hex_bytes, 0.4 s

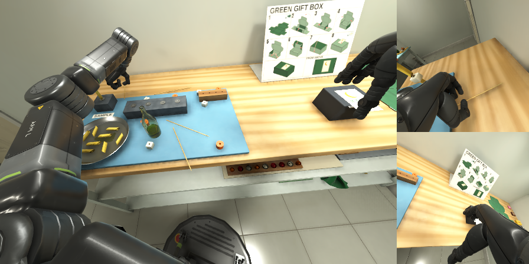R 302 182 228, 0 100 0, 34 0 94, 96, tips 15 -12 123, 21 106 124, 4 106 125, -13 107 122, -28 104 102. L -396 356 579, -7 98 19, 94 -1 35, 5, tips 18 -32 107, 18 -61 107, 6 -44 74, -10 -40 66, -22 -39 60. Base. Head 20 43. Camera 395, -4 79 61, 100 6 0

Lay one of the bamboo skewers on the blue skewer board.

7FC7FE8008008008000008008008008008008008008008008008008008008008008027D897681A7C47E4F1D800800800800800800800800800800800800800800800800800800800800
